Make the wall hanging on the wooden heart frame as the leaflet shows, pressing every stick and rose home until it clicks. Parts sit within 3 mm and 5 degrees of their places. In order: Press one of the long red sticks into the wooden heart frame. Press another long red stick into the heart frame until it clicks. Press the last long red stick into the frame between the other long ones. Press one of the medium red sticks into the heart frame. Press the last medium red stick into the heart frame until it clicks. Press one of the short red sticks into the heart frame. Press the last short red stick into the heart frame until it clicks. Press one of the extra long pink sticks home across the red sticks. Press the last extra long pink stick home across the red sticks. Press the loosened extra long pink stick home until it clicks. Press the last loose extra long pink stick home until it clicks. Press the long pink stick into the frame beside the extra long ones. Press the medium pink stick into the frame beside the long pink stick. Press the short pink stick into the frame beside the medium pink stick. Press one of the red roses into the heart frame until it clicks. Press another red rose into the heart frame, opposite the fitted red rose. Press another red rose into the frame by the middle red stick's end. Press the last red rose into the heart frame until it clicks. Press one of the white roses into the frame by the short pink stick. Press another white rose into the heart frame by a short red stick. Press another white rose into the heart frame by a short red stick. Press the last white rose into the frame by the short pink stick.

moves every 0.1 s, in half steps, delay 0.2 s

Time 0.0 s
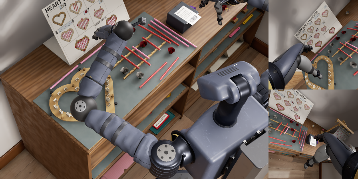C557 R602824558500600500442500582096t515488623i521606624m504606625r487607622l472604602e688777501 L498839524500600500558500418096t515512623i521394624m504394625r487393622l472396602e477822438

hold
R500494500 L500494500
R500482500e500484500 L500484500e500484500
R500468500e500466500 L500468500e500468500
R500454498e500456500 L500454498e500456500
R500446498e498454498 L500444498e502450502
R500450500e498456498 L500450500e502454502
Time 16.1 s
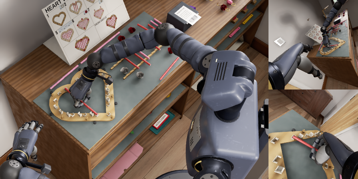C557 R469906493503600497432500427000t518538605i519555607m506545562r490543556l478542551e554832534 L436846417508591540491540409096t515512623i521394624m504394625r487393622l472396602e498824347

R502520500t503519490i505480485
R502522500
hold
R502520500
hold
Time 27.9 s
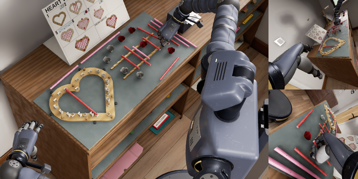C557 R564903583483597517442504418000t517541604i519551606m507545562r490543556l478542551e614803548 L436847417508591540491540409096t515512623i521394624m504394625r487393622l472396602e498824347

Ri499502501m500499503r500500501l501499501
Rm500499505r500499503l501498503
Rt501505497i501495497m500499506r500498504l501498504
Rt502514491i503487490r500499503
Rt503520485i503482484m499500500r500500501l501500500
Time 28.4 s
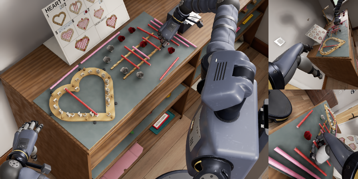C557 R564903583483597517442504418000t518539605i520553607m507545564r490542557l478541552e614803548 L436847417508591540491540409096t515512623i521394624m504394625r487393622l472396602e498824347

Rt502515490i502487490m500500497r500501497l500501498e509510495
Rt502510493i503490493r500501497e515516494
Rt502505497i502495497m500500497l500501498e519520493
Rt501500499i501499499m500500497r500501498l500501498e519520493
Rt500497501i500502501r499501498e517518493
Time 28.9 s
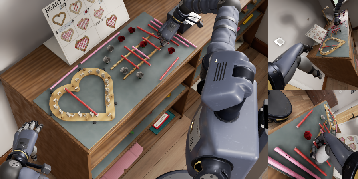C557 R564903583483597517442504418000t517541604i519551606m507544564r490542557l478541552e616804548 L436847417508591540491540409096t515512623i521394624m504394625r487393622l472396602e498824347

Rm500500501r499500500l500500501e520522491
Rm500500504r500499503l501499502e520528491
Rt501505498i501496498m500500505r500499504l501499503e520530489
Rt502514492i502487491r500499503e518530489
Rt504521486i504481485m500500501r500500501e518532487
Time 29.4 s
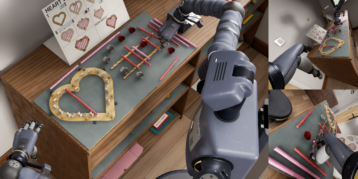C557 R564903583483597517442504418000t517538604i520553607m507544564r490542557l478541552e622812545 L436847417508591540491540409096t515512623i521394624m504394625r487393622l472396602e498824347

Rt503517488i503485488m500500497r500501497l500501498e516536486
R500498500t503513492i503488492r500501497e514538486
Rt502508495i502492495e513540484
Rt502503498i502497498m500501497r500501498l500501498e508540485
Rt501498500i501501500r500501498e507542483
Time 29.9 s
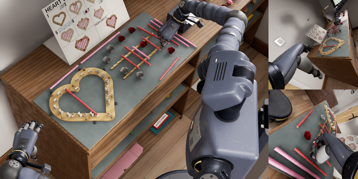C557 R564903583483597517442504418000t517541604i519551606m507544564r490543556l478542551e626822541 L436847417508591540491540409096t515512623i521394624m504394625r487393622l472396602e498824347

Rt501497501i501502501m500501499r500501499e503546482
Ri499502501m500499503r500499502l501499502e501546482
Rm500499505r500498504l501498503e497544481
Rt501509495i501491494m500499505r500498504l501498504e495544481
Rt503518489i504484488m500500502e491544482
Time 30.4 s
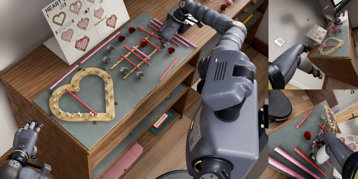C557 R564903583483597517442504418000t518538605i520553607m507545563r490543556l478542551e626834537 L436847417508591540491540409096t515512623i521394624m504394625r487393622l472396602e498824347

Rt503521486i505482486m500500499r500501499l500501500e487544482
R500500500498500502500t503518488i505485488r500501498l500500499e482538485
R500500498491498505500t501506496i502497496m500500502r500500501l500500501e478522497
R498500498487496508500t500490500i499513501m500501504r500500504l501498503
R498500498484494510500t499482501i498521503m500500504r500499504l501498504
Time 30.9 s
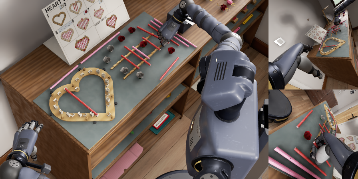C557 R564903583482597515442502418000t518541604i520551606m507544565r490542558l478541553e623843533 L436847417508591540491540409096t515512623i521394624m504394625r487393622l472396602e498824347

R497500495486496510500m500500504r500499503l501498503
R497498495491498507500t499489502i497512501m499501505r500500502l500499503
R497498495i498504500m499499507r500500502
Rt500499501i499500500m500500503r500500502
R499500496t500501500i499497499m500499502l500501501
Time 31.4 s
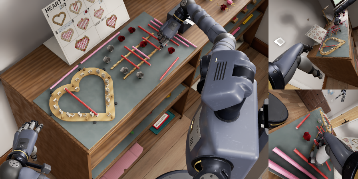C557 R563903582474597504445489417019t517524605i518571608m506545571r490541563l479538557e619844534 L436847417508591540491540409096t515512623i521394624m504394625r487393622l472396602e498824347

Rt500501500i500495499m500500501r500500502
Ri500495498m500499502r500499501
R500500500t500501500i500495498r500499501
Ri500495498
hold
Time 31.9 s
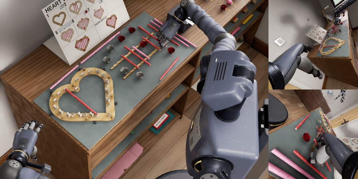C557 R563903581474597504446489417018t517524606i517570608m506543574r490541566l479539559e619844534 L436847417508591540491540409096t515512623i521394624m504394625r487393622l472396602e498824347

Ri500495498
Rm500501502
Rt500501500
Ri500497497m500502502
hold
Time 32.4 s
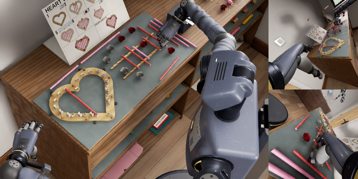C557 R563903581474597504446489417015t517525606i517568608m506542574r490540566l479539559e619844534 L436847417508591540491540409096t515512623i521394624m504394625r487393622l472396602e498824347

Rm499502502
hold
Rt499493501i499504498
Ri499506498
R502498502t500494500i499506497
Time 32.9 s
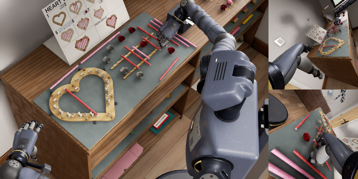C557 R563903581474597504446489417015t517526606i517568608m506544574r490540566l479539559e619844534 L436847417508591540491540409096t515512623i521394624m504394625r487393622l472396602e498824347

Ri499504498
Ri499502498
hold
Ri499499499
Ri499498500m501500500
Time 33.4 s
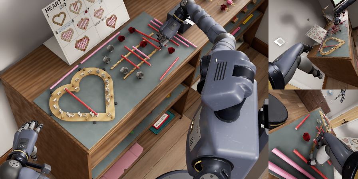C557 R563903582474597504446489417027t517519606i516577606m506544575r490540566l479539559e619844534 L436847417508591540491540409096t515512623i521394624m504394625r487393622l472396602e498824347

Ri499498501m501499500
hold
Ri499498501
Ri500499501m500500499
hold
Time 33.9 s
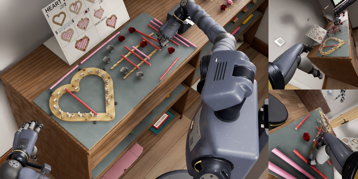C557 R563903582474597504446489417026t517519606i516576607m507544575r490540566l479539559e619844534 L436847417508591540491540409096t515512623i521394624m504394625r487393622l472396602e498824347

hold
hold
hold
R500484500
R500468500
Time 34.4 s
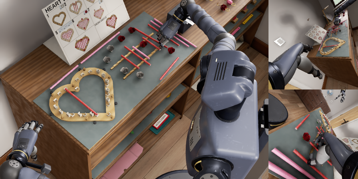C557 R563903582474597504446489417026t517519606i516575608m507544574r490540566l479539559e619844534 L436847417508591540491540409096t515512623i521394624m504394625r487393622l472396602e498824347

R500454500
R500446498
R500454498
R502470500
R500486500
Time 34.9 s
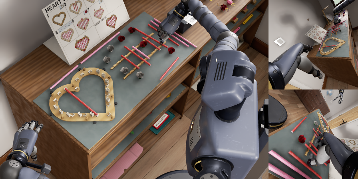C557 R563894582474597504445489417026t517519606i516575608m507544574r490540566l479539559e622841535 L436847417508591540491540409096t515512623i521394624m504394625r487393622l472396602e498824347

R500494500
hold
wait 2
Rt500498504i499504506
Rt501491513i498513514
Rt501480517i498523516
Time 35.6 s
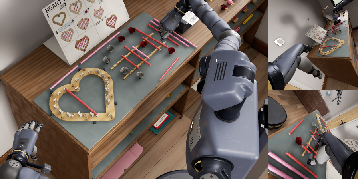C557 R563890582474597504446489417026t517519606i516575608m507544574r490540566l479539559e623840535 L436847417508591540491540409096t515512623i521394624m504394625r487393622l472396602e498824347

Rt497475512i500525509
Rt499480504i501515502
Rt499488500i501506499
Rt500494499
hold
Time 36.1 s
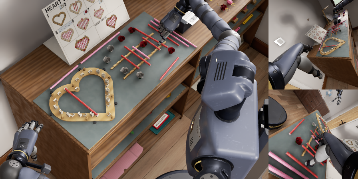C557 R563890582474597504446489417068t516492623i515605624m507544574r490540566l479539559e623840535 L436847417508591540491540409096t515512623i521394624m504394625r487393622l472396602e498824347

hold
hold
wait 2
R500490500t499511502i500487502
R500480500t499515502i500482502
R500478500t500514501
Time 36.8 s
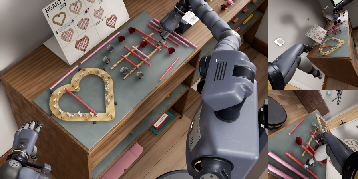C557 R563889582474597504446489417069t515489623i515603624m507544574r490540566l479539559e623840535 L436847417508591540491540409096t515512623i521394624m504394625r487393622l472396602e498824347

R500482498i500489500
R500488500i500489500
R500496500t500503498i500489500
Rt499510500i500489500
Rt500512500i500488500
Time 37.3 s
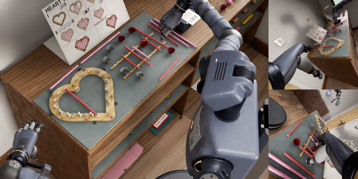C557 R563885582474597504446489417043t515504624i515579626m507544574r490540566l479539559e623839535 L436847417508591540491540409096t515512623i521394624m504394625r487393622l472396602e498824347

Rt500512500i500487500
Rt500510500i500493500
Rt500510500i500493500
R502496502t500510500
R507494505500500498500t500511500
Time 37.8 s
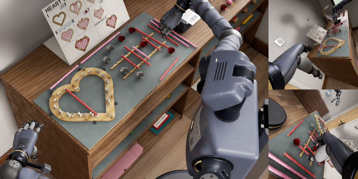C557 R563885582474597504446489417019t515521625i515565626m507544574r490540566l479539559e623839535 L436847417508591540491540409096t515512623i521394624m504394625r487393622l472396602e498824347

R511488508503500496500t500506499i501493498m500500499
R514484512505500497500t501517495i503481493m500500497r500500498l500500498
R518480515505502497500t500503499i500498499m499500500r499500500l501500500
R522476518505502495500t500499501i499507502r500500501l500500501e513474508
R523470520505502493500m500500502e513466510
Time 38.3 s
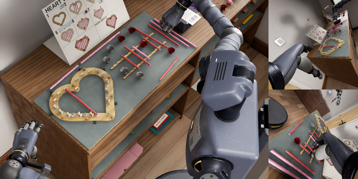C557 R566882584477597506445492417000t515537622i517550622m506544572r490540565l479539558e624836536 L436847417508591540491540409096t515512623i521394624m504394625r487393622l472396602e498824347

R523464522507502491500e510466512
R523460524507502491500e508464511
R520456525507500491500e504462513
R518452525509500491500e504458515
R514448525510498489500e502454512
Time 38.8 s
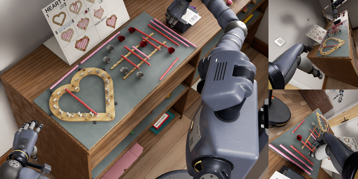C557 R573872591484598512443501418006t515531624i516561626m506544574r490540566l478539560e627827539 L436847417508591540491540409096t515512623i521394624m504394625r487393622l472396602e498824347

R511444522510498489500e497454516
R503442521510496489500e494452515
R495444517510496487500e489450517
R488444514508494487500e484452514
R480446511508492489500e477452517
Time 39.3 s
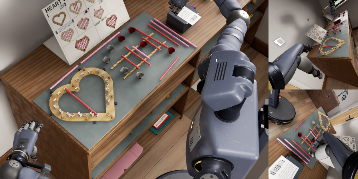C557 R575858597493598521446514417006t515531624i516561626m506544574r490540566l478539560e626814543 L436847417508591540491540409096t515512623i521394624m504394625r487393622l472396602e498824347

R470448507508492489500e473454516
R463454504508492489500e469460515
R455458501507490491500e465466515
R450464498506490491500e461468514
R444470495505490493500e458472512 Le500496500
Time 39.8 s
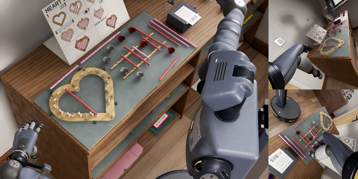C557 R567844599500596527455525414006t515531624i516561626m506544574r490540566l478539560e619803547 L436847417508591540491540409096t515512623i521394624m504394625r487393622l472396602e498824347

R440478495507492495500e458480510 Le498500500
R438484492507492497500e458488508
R437488488504492499500e458492508 Le498498500
R437494486504492501500e459500506
R440506484502494500500e461508506
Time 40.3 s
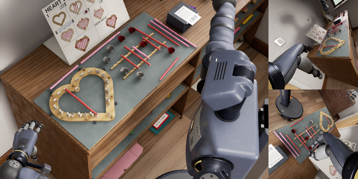C557 R551839598502595532463531412006t515531624i516561626m506544574r490540566l478539560e607798550 L436847417508591540491540409096t515512623i521394624m504394625r487393622l472396602e498823346

R440512482500496502500
R445520479498496502500
R449528478496496501500e471514502
R455534477495498503500e471530502 Le502504500
R463540476493500503500e478538501 Le502502500
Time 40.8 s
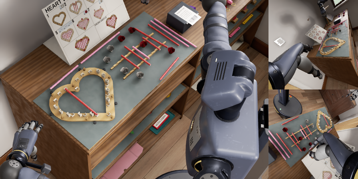C557 R535843593500595531467530410006t515531624i516561626m506544574r490540566l478539560e598801551 L436847417508591540491540409096t515512623i521394624m504394625r487393622l472396602e498824346

R468550475489502502500e478544499
R472564473487504504500e482554497
R481568477486506502500e489554494
R493556483488508502500e499544494
R500548486489508502500e503538494
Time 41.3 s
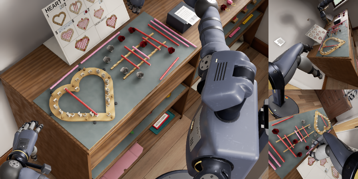C557 R528855587499597523465521409006t515531624i516561626m506544574r490540566l478539560e593811550 L436847417508591540491540409096t515512623i521394624m504394625r487393622l472396602e498824346

R510550487489510502500e511536494
R516548490490512500500e513538492
R521548493490512500500e515536492
R527546496490512500500e520534491
R531542499492514499500e522530491
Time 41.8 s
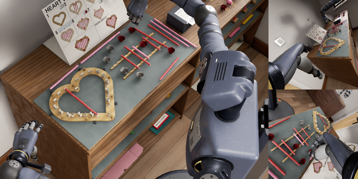C557 R531869584499599514456512411006t515531624i516561626m506544574r490540566l478539560e596821549 L436847417508591540491540409096t515512623i521394624m504394625r487393622l472396602e498824346

R534538501492514499500e522528489
R536532502494514499500e526524490
R538530502494514499500
R538528504494512497500
R536524506494512497500
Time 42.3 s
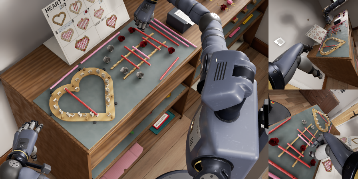C557 R540878584501600507444506417006t515531624i516561626m506544574r490540566l478539560e602828546 L436847417508591540491540409096t515512623i521394624m504394625r487393622l472396602e498824346

R534520505496512497500
R534518505498512498500
R532514505498510498500
R526510504498508500500
R522508503498506500500
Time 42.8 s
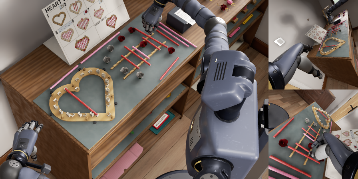C557 R549884585503600503436504423006t515531624i516561626m506544574r490540566l478539560e608832544 L436847417508591540491540409096t515512623i521394624m504394625r487393622l472396602e498824346

R516506503500504498500
R512504502500504498500
R506502501
hold
R500500500
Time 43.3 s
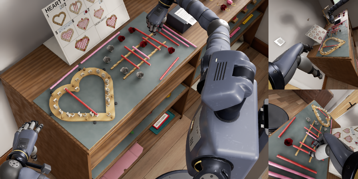C557 R553885586504600502433504426006t515531624i516561626m506544574r490540566l478539560e610833543 L436847417508591540491540409096t515512623i521394624m504394625r487393622l472396602e498824346

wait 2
R500520500
R500540500
R502544500
R502536500
R500522500
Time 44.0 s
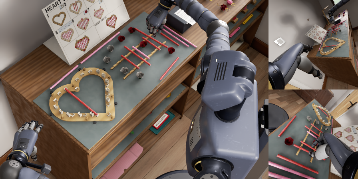C557 R553891586504600502433504426006t515531624i516561626m506544574r490540566l478539560e609835542 L436847417508591540491540409096t515512623i521394624m504394625r487393622l472396602e498824346

hold
hold
hold
R500514500
R500526502
